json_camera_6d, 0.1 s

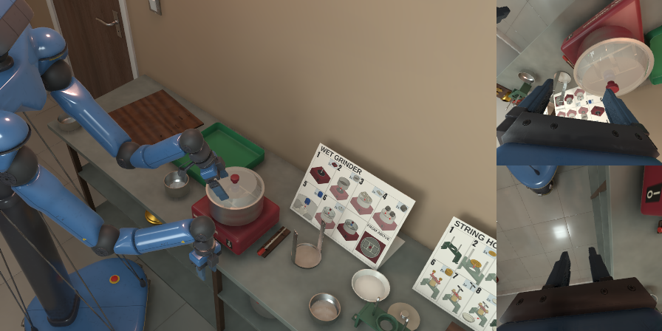R -135 348 1602, 0 72 69, 70 -49 52, 36. L -84 67 1650, 41 64 65, -5 -69 72, 94. Base. Camera 2278, 0 -72 -69
{"right": {"position": [-0.135, 0.348, 1.602], "rotation": [-0.715, -0.483, 0.506, 0.699, -0.494, 0.516], "gripper": 0.036}, "left": {"position": [-0.084, 0.067, 1.650], "rotation": [-0.911, 0.323, 0.254, -0.046, -0.694, 0.719], "gripper": 0.094}, "base": [0.000, 0.000, 0.000]}

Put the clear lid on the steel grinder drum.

{"right": {"position": [-0.135, 0.347, 1.603], "rotation": [-0.715, -0.482, 0.506, 0.699, -0.494, 0.516], "gripper": 0.036}, "left": {"position": [-0.084, 0.069, 1.648], "rotation": [-0.912, 0.322, 0.253, -0.045, -0.692, 0.720], "gripper": 0.094}, "base": [0.000, 0.000, 0.000]}
